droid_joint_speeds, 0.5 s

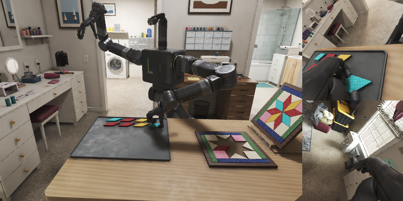R joints 133 69 -67 96 95 -116 29, 343 -393 474, 0 0 -100, 100 0 0, 96, tips 15 -12 123, 21 106 124, 4 106 125, -13 107 122, -28 104 102. L joints 92 70 -112 113 118 -50 -70, 340 239 5, 0 0 -100, 9 100 0, 21, tips 17 -21 106, 17 -71 107, 6 -43 71, -10 -40 63, -21 -39 56. Torso joints 291. Base. Camera 1059 851 514, -69 -63 -35, -67 74 1

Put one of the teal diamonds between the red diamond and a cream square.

[0.00, 0.00, 0.00, 0.00, 0.00, 0.00, 0.00, 0.00, 0.000, 0.000, 0.000, 0.000, 0.000, 0.000, 0.000, 0.000, 0.000, 0.000, 0.000, 0.000, 0.000, 0.000, 0.000, 0.11, 0.13, 0.11, 0.02, 0.09, -0.28, -0.08, 0.94, 0.000, 0.000, 0.000, 0.000, 0.000, 0.000, 0.000, -0.002, -0.010, 0.000, -0.002, -0.007, -0.001, -0.004, -0.006, 0.000, 0.000, 0.000, 0.000]
